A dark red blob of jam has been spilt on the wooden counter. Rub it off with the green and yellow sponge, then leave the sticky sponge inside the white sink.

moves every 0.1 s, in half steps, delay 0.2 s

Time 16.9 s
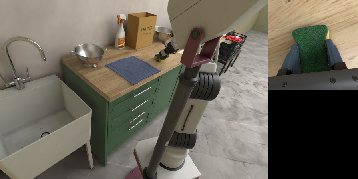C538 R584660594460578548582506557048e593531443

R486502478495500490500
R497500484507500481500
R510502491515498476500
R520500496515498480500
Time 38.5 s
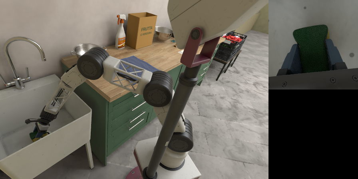C538 R349765423455581463437500577048e462599417

hold
R500500500
R500502500
R500506500
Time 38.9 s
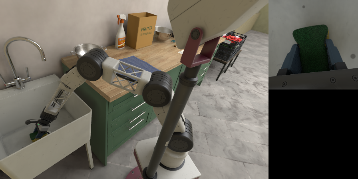C538 R349766423455581463437500578048e462600418

R500510500
R500512500
R500512500
R500510500
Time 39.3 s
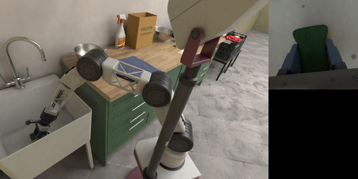C538 R348767423455581463437500578048e461601418

R500510500
R500512500
R500514500
R500512500
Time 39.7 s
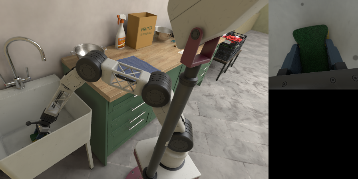C538 R348770423455581463437500578048e460603418

R500512500
R500512500
R500500500
hold
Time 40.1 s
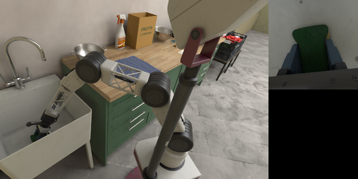C538 R348772423455581463437500578048e460605418

hold
hold
hold
hold
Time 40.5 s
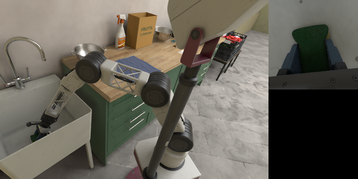C538 R348772423455581463437500578048e460605418

R500500500500500500540
R500500500500500500540
R500502500501500498540
R500502500501500498540
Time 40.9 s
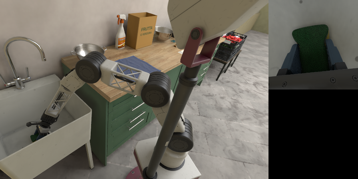C538 R348772423455581463437500578048e460605418

R500500500500500500530
hold
hold
hold
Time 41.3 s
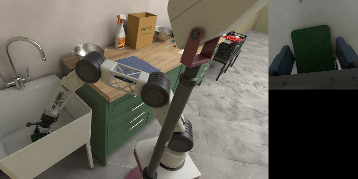C538 R348772423455582464437500578088e459605418

hold
R500490500
R500476500
R500456500
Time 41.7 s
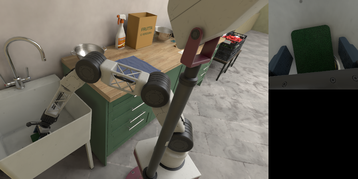C538 R348772423455582463437500578093e459605418

R503440499
R507418498
R511404498
R518398498
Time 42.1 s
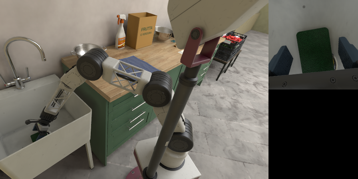C538 R349764423455582464437500578093e462598417

R520398496
R522398497
R523398495
R525396496
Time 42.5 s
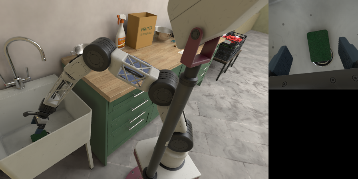C538 R352743423455582464437500578093e472582415

R527400495
R527398495
R527400495
R527398495
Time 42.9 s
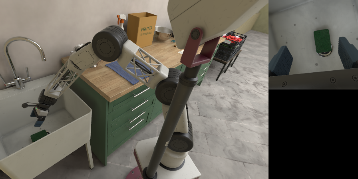C538 R357721422455582464437500578093e484567412

R527400495
R525408496
R522418497
R518436498
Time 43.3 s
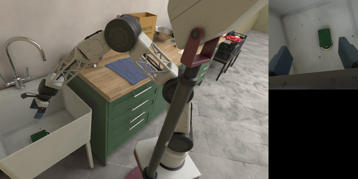C538 R363700421455582464437500578093e497553409

R511452498
R508474496
R503490499
hold
